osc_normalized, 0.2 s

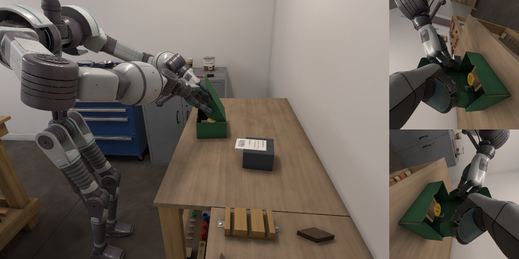R 699 -74 145, 72 -6 -69, 17 98 9, 0, tips 22 49 151, 30 69 153, 6 71 153. L 695 84 144, 72 9 -68, -22 97 -11, 0, tips 21 -50 152, 30 -68 154, 6 -69 153. Base. Camera 732 -1095 559, -9 89 -45, 100 7 -6

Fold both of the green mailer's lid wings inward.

[-0.046, -0.004, -0.066, -0.005, -0.226, -0.003, 1.00, 0.000, 0.000, 0.000, 0.000, 0.000, 0.000, 0.000, 0.000, 0.000, -0.051, 0.000, -0.074, 0.006, -0.222, -0.012, 1.00, 0.000, 0.000, 0.000, 0.000, 0.000, 0.000, 0.000, 0.000, 0.000, 0.000, 0.000, 0.000]
